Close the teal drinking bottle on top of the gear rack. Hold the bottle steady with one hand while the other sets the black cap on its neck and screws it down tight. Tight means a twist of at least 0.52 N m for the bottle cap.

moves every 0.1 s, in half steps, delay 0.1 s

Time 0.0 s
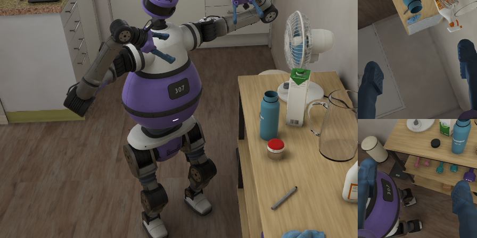C536 R483690621573556540516542411100e395722590 L566694686514552416599485508100e600721771

hold
R506504500499500498500 L500504494508496505500
R515510499499500496500 L502510484520490514500
R526518494498502494500 L504518471531482520500
R532522494497502493500 L503524463542474525500e509444411
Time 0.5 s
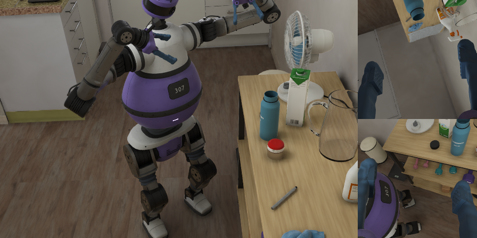C536 R485691621574555539517541410100e395723590 L566696684515562423599491512100e602719764

R536524495496502489500 L502526461550466524500e494422423
R543528494493504488500 L503524463553460521500e485418427
R547532495493504488500 L503526463553456514500e476418432
R549532494496504489500 L503528463550454507500e464410445
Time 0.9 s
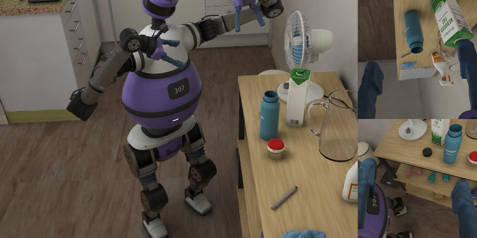C536 R494697619579551535518535408100e396727589 L567701675518588457593499537100e602704746

R547532493496504489500 L504528464548452501500e453404456
R547532495493504488500 L502530467545448496500e442402454
R549532494492504486500 L501534470541446489500e435412448
R551534493492504486500 L500538472534444483500e432428440
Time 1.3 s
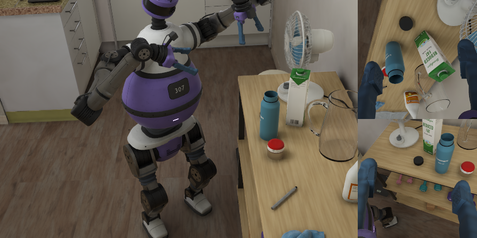C536 R505705618584545531518530406100e399732589 L567708668528596501572479566100e592683734

R551534493493504488500 L496542478528444479500e430440441
R549532494493504488500 L494544483521446477500e426444447
R549532494493506488500 L494546489515446477488e434460450
R549532494493506488500 L496548491508444476500e456484451
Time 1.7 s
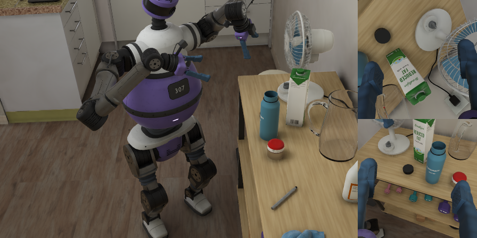C536 R516712616589538526518522404100e404738589 L566717663535587534533455583100e576669721

R551534493493506488500 L503550490501444474500
R551534493493506488500 L507550491494444474500
R549532494493506488500 L509550490489444476500
R549532494494504489500 L511548489483444479500
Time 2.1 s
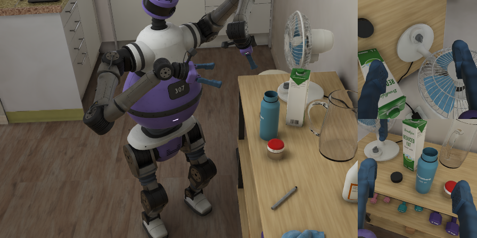C536 R528720615593531520516516403100e409744589 L567728661533581549485453587088e568667711

R549532494494506489500 L517554489480442482500
R549534494493506488500 L525564486477442483500
R547532495491506488500 L532576482471452492500e536528504
R545532496492506490500 L538588477465470505500e573554524
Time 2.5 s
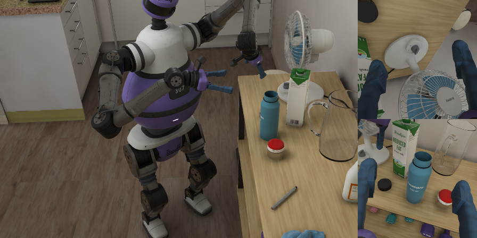C536 R539727613596524515513509401100e415750590 L571741658522585548443471577088e569670707

R542530497495506491500 L543596477462486512500e596578538
R538526498495504491500 L545598477460492513500e591582547
R532524499495504491500 L536592478460492513500
R525522499495504493500 L525584482463492514500e556564551
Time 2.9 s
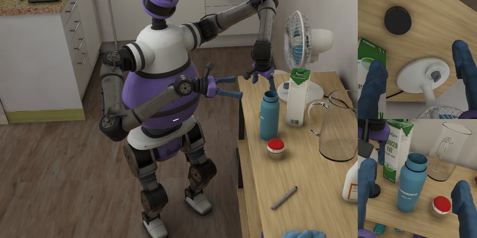C536 R548733613598518510510503401100e421756592 L580763653510597524435488575088e587685714

R521518498496504495500 L517570487466494513500e546562549
R517516500 L510554492473496508500e533546541
R511510502499502496500 L502534495482498505500e518526525
R504504499 L497514499e507510512
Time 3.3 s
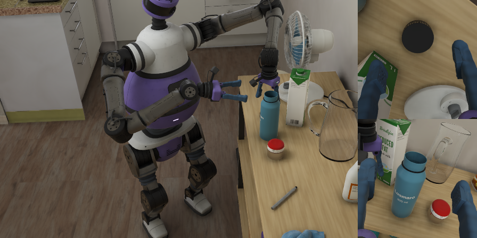C536 R552737613599515508508500400100e425761594 L584777650501600502433499574088e597698724

L498502501498500501500e501502504
Le500498500
hold
Le495490498
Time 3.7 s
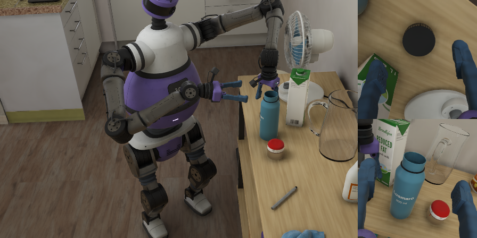C536 R553738613599514507507500400100e426762595 L583778650500600500433500574088e598699725

Le486476492
Le483468489
Le481464488
L502500499
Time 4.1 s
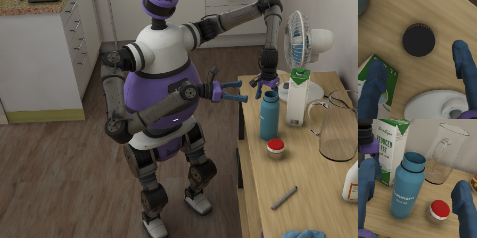C536 R552737612599514507507500400100e426762595 L583778650500600500433500574088e596695724

hold
hold
hold
R500504500 L498504501
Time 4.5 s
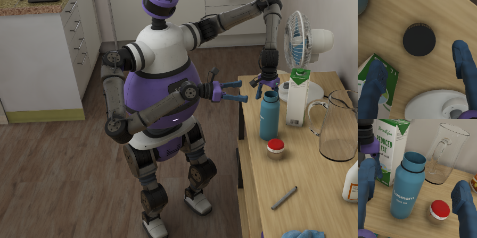C536 R552738612599514507507500400100e426762595 L583778650500600500433500574088e594692723

R501528502 L499522503
R503558501 L499542503e513532495
R504580500 L498550501e520546497
R505590502 L498550501e520550497
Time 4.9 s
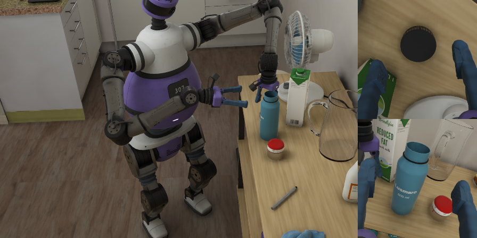C536 R553746613599514507507500400100e424766596 L583784650500600500433500574088e596695722

R510590503 L499544503500498500500e516544498
R514584503501500502500 L499538503e513538499
R519566504 L500530500
R520550503 L500522500
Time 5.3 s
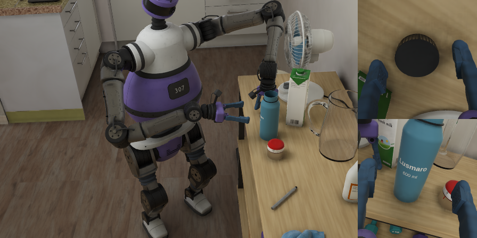C536 R556767613599514508508500400100e423775602 L583794651500600500432500573088e599706722

R513526499 L500512500
hold
hold
R500500500 L502500499500500500460
L502500499500500500460
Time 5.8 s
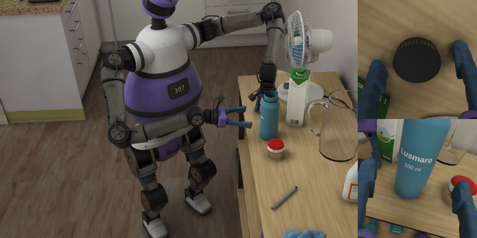C536 R557770613599514507507500400100e424776603 L583796651500600500432500573088e600707721

L500500500500500500460
hold
L502502499500500500478
hold
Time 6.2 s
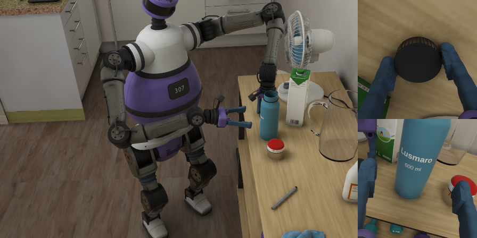C536 R557770613599514507507500400100e424776603 L583796651500600500432500573058e599707721

hold
hold
R524508502 L494476500
R548514503 L485448501
R560514505 L485422501498496501500
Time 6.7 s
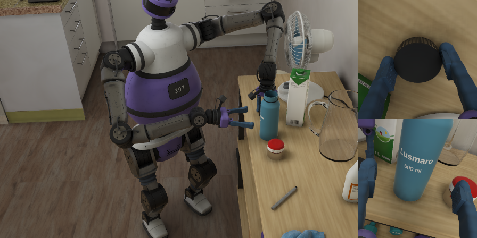C536 R561771614599514508508500400100e426776603 L582792651500600500432500573058e599706722

R562514504 L487406501497492499500
R557512504e555490509 L493398498497488499500
R553510503e549488509 L499396498496486500500
R546506502499502498500e542490510 L503394497495484498500
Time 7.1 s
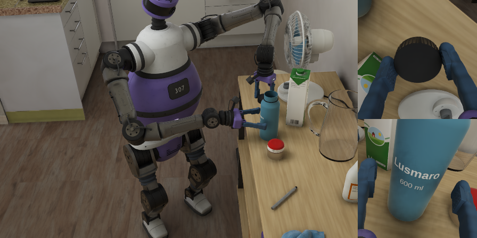C536 R576774614599514508508500400100e442774606 L580768650501600497426503567058e597696729

R537506503e536490510 L503394492495484498500
R529504502e529492508 L503400475496484500500
R522504502500500500467e522494507 L504408456494484500500
Re512498504 L502426433493484498500
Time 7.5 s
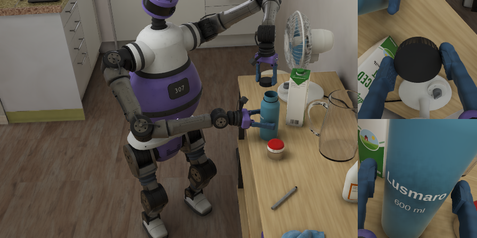C536 R582775615599513507507500400100e447772607 L580748647502600493419506558058e594689730

R504500499 L500442416495486498500
L496460412495486498500
R500500500 L496474416493488498500
L500484427493490498500
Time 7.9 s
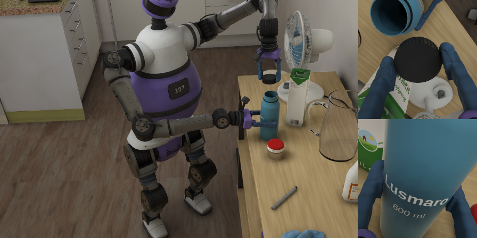C536 R583775615599513507507500400076e449772608 L580736629504599490413509549058e587684716

L500490438496490500500
L497498454496492500500
L497508469496496500500
L501506485497498499500
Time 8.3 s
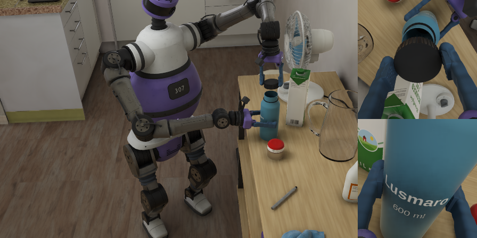C536 R583775615599513507507500400076e449772608 L579734616505599487410510543058e581685704

hold
L500500500
hold
L500504500
L497516503
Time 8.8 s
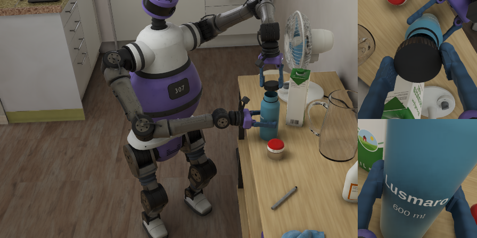C536 R583775615599513507507500400076e449772608 L579735615506599486410511542058e581685703

L493528505
L495526504
L499520503
L500514500
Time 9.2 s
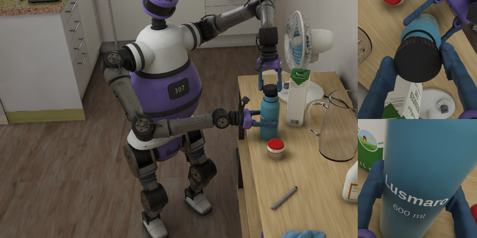C536 R583775615599513507507500400076e449772608 L578740616506599486410511542058e582687703

L501510497
L502504495
L503502492
L502502495508500503500
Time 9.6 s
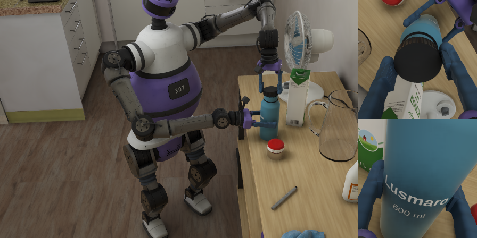C536 R583775615599513507507500400076e449772608 L579742615506599486410511542058e582687703

L501504497515500507500
L499506498515500507500
L500506500513500506500
L501508502510500503500
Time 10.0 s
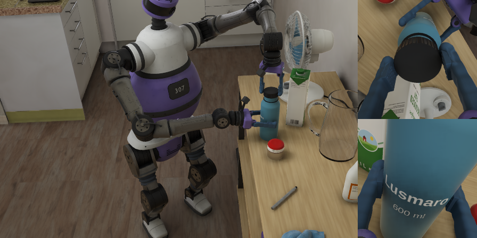C536 R583775615599513507507500400076e449772608 L579743615501600497410502543058e579690696

L501508502
L498504501503500501500
hold
hold
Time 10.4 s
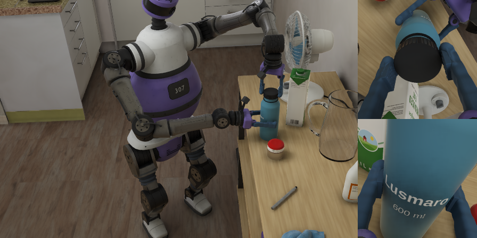C536 R583775615599513507507500400076e449772608 L579744615500600500410500543058e579691695

hold
L500504500
L500510500
L500510500
L500508500
